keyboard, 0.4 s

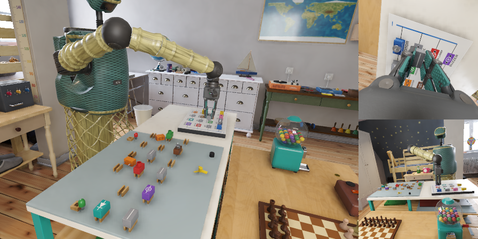R 178 347 1058, -1 100 -1, -97 0 25, 22. Base. Camera 441, 2 34 94, 100 -5 0

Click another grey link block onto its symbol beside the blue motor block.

> d2 f6 w1 x21
